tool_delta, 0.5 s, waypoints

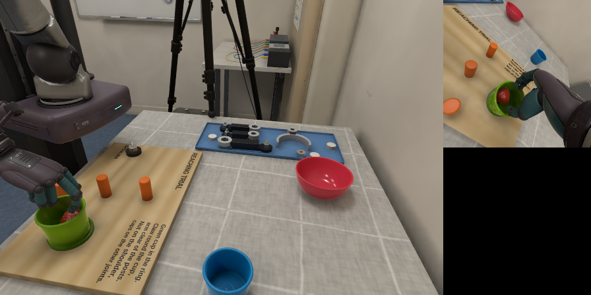R -330 388 409, 0 100 0, 100 0 -5, 49, tips 15 14 125, 24 79 126, 7 78 126, -10 42 58, -22 41 53. Base. Camera 498, 1 52 85, 100 -1 0

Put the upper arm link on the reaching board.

R501500480500500500499t500501500i500500500m500500500r500500505l501498505
